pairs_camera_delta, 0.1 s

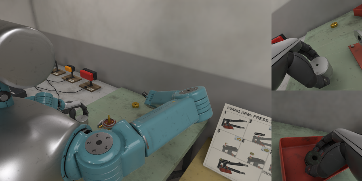R 157 143 1009, -6 69 72, 93 -22 29, 39, tips 15 17 124, 21 72 125, 4 72 125. L -263 142 946, 30 80 52, -33 59 -73, 52, tips 16 -12 125, 21 -79 125, 5 -79 125. Base. Camera 1460, 1 -88 -47

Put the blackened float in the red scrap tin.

R: grip=+2 thumb thumb_x=+0 thumb_y=+0 thumb_z=+0 index index_x=+0 index_y=+2 index_z=+0 middle middle_x=+0 middle_y=+2 middle_z=+0 | L: position x=+0 y=+0 z=+0 grip=-15 thumb thumb_x=+1 thumb_y=-18 thumb_z=-2 index index_x=-1 index_y=+10 index_z=-1 middle middle_x=+0 middle_y=+6 middle_z=-1 | base forward=+0 left=+0 turn_left=+0.0
